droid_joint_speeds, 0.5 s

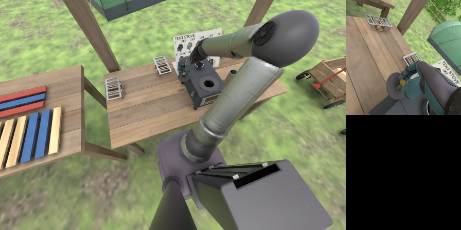R joints 58 30 42 104 12 33 -63, 517 -118 243, -6 -4 -100, 86 50 -7, 12, tips 15 32 124, 24 60 125, 5 59 125, -10 43 56, -22 42 51. Torso joints 598. Base. Camera 0 133 802, 41 -14 -90, -32 -95 0

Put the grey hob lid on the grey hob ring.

[0.43, 0.00, -0.04, -0.10, -0.02, 0.34, -0.38, 1.00, 0.000, 0.000, 0.000, 0.000, 0.000, 0.000, 0.000, 0.000, 0.000, 0.000, 0.000, 0.000, 0.000, 0.000, 0.000, 0.000, 0.000, 0.000, 0.000]
